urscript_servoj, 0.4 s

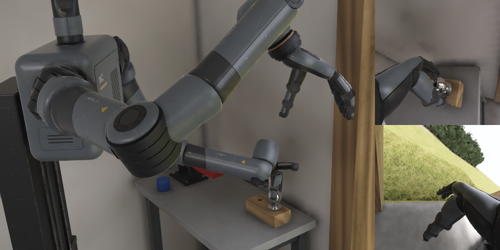R joints 63 62 -30 101 -117 92 -139, 584 -162 1413, 0 0 -100, 100 0 0, 96, tips 17 -13 122, 29 106 123, 6 107 125, -18 107 121. L joints 14 12 -16 70 -22 -84 99, 547 342 957, 0 0 -100, -19 -98 0, 57, tips 16 -10 123, 27 -83 125, 6 -84 125, -13 -40 67. Torso joints 927. Base. Camera 428 -1072 1713, -10 94 -33, 99 9 -7
servoj([1.0979, 1.0901, -0.5284, 1.7585, -2.0431, 1.6063, -2.4295]) # right
rq_move(0) # right
set_thumb([0.017, -0.013, 0.122]) # right
set_index([0.029, 0.106, 0.123]) # right
set_middle([0.006, 0.107, 0.125]) # right
set_ring([-0.018, 0.107, 0.121]) # right
servoj([0.2368, 0.2098, -0.2746, 1.2292, -0.3800, -1.4741, 1.7221]) # left
rq_move(104) # left
set_thumb([0.016, -0.010, 0.123]) # left
set_index([0.027, -0.083, 0.125]) # left
set_middle([0.006, -0.084, 0.125]) # left
set_ring([-0.013, -0.040, 0.067]) # left
set_torso([0.927])
set_base([0.000, 0.000, 0.0000])

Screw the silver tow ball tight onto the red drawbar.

servoj([0.2365, 0.2100, -0.2744, 1.2304, -0.3803, -1.4741, 1.7222]) # left
rq_move(140) # left
set_thumb([0.016, -0.018, 0.123]) # left
set_index([0.027, -0.076, 0.125]) # left
set_middle([0.006, -0.076, 0.125]) # left
set_ring([-0.013, -0.040, 0.066]) # left
set_base([0.000, 0.000, 0.0001])
